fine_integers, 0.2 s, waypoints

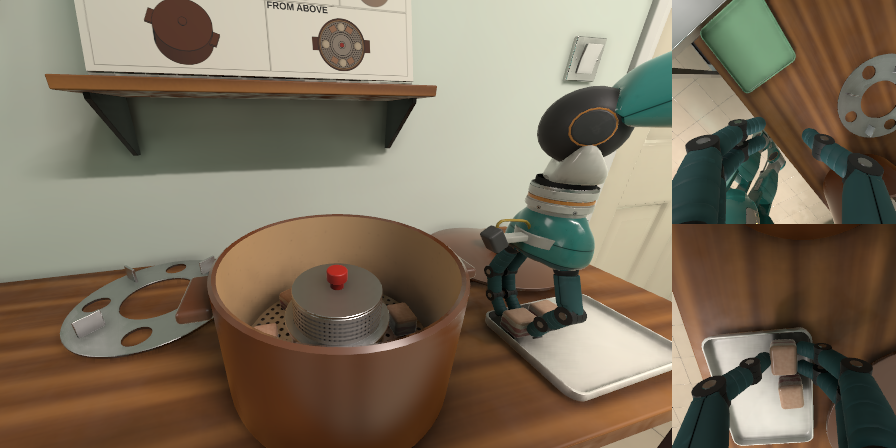R 413 -330 32, 0 0 -100, 100 -1 0, 25, tips 0 -22 145, 12 21 147, -12 20 147. L 391 322 206, 1 -1 -100, 80 -60 1, 39, tips 0 29 146, 12 -28 146, -12 -28 146. Base. Head -14 22. Camera 198 -23 275, 90 -23 -37, -24 -97 0
41261,-33024,3173,-22361,-22037,8,2519,0,-2177,14525,1152,2070,14667,-1151,2036,14684,39137,32182,20594,27990,14016,114,3941,0,2871,14567,1152,-2791,14633,-1152,-2769,14635,0,0,0,-2458,3828

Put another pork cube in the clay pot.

41360,-32774,6432,-22627,-21722,23,1051,0,-1450,14302,1152,1642,14538,-1151,1416,14526,39147,32206,20595,27989,14016,118,3968,0,2850,14554,1151,-2826,14640,-1151,-2778,14629,-3,-9,0,-2438,3829
